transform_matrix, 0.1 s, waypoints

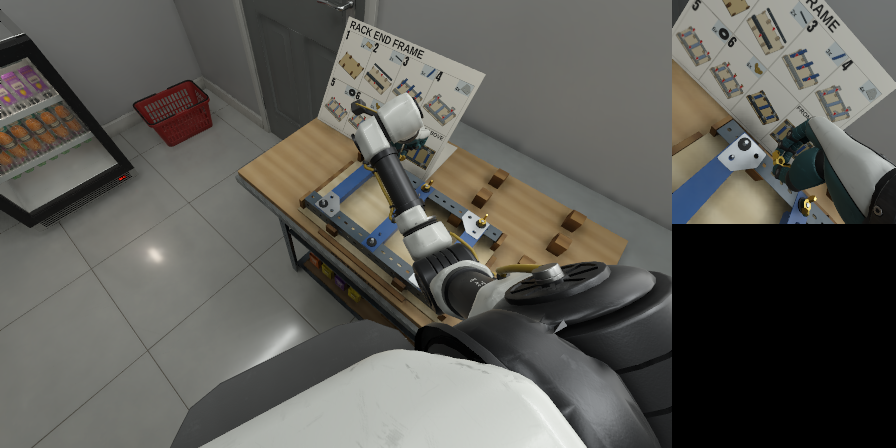R 509 -436 127, -1 0 -100, 55 -83 0, 8, tips 15 34 124, 23 57 125, 6 56 125, -10 42 56, -22 42 51. Base. Head -26 57. Camera 58 -34 709, 48 -23 -84, -44 -90 0
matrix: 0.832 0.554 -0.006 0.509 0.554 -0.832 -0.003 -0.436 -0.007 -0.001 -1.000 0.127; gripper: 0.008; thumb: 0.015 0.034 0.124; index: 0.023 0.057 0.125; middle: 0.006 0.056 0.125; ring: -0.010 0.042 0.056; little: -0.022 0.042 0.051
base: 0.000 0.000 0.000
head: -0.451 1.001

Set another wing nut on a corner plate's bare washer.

matrix: 0.829 0.560 -0.003 0.508 0.560 -0.829 -0.003 -0.437 -0.004 0.001 -1.000 0.128; gripper: 0.000; thumb: 0.016 0.047 0.119; index: 0.022 0.050 0.123; middle: 0.006 0.051 0.122; ring: -0.011 0.043 0.056; little: -0.021 0.041 0.052
base: 0.038 0.011 0.026
head: -0.451 0.997
